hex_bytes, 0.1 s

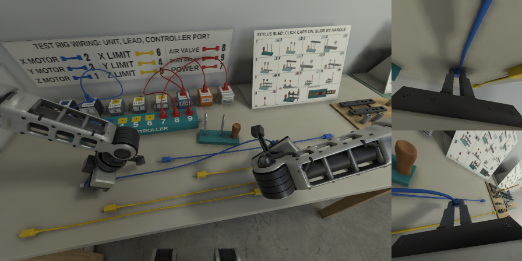R 244 393 290, 46 49 74, 64 -76 11, 13. L -305 442 193, -68 72 -15, 21 0 -98, 14. Base. Head 0 48. Camera 458, 0 74 67, 100 0 0

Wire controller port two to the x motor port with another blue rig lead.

800800800800800800FED7EE7FC7DB800800800FFF800800800800800
